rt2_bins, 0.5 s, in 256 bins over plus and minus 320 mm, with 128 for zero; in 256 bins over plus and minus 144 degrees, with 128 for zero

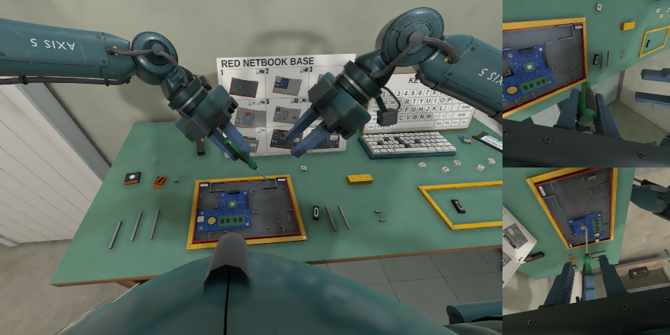R 392 -117 1047, 0 58 -82, -100 -1 0, 37. L 405 -7 1020, -21 -59 -78, -26 -73 63, 22. Base. Head -5 48. Camera 108 -7 1299, 67 -6 -74, -9 -100 0

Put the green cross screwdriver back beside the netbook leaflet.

0 132 143 132 132 128 128 169 128 128 130 124 130 143 255 128 128 128 128 128
